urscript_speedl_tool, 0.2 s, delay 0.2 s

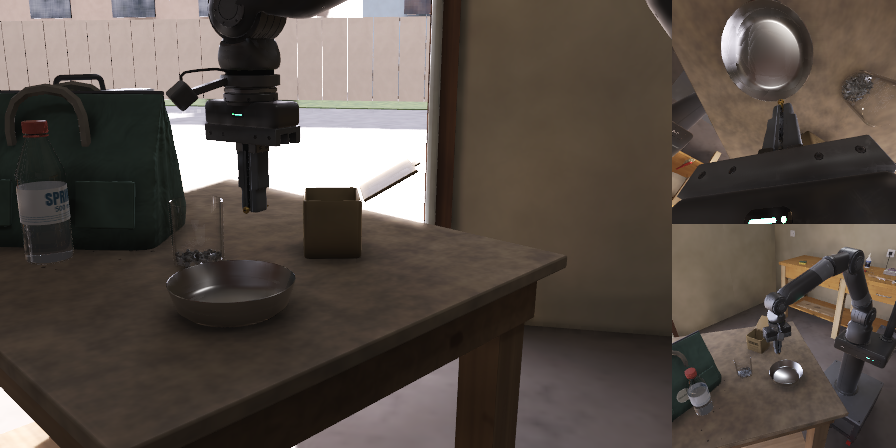R -100 179 788, 0 100 0, -82 0 57, 3. Camera 298, 0 26 97, 100 0 0

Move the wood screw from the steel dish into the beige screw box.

speedl(in_tool([-0.220, 0.095, -0.046, -0.01, 0.01, 1.12]), a=5)
rq_move(255)
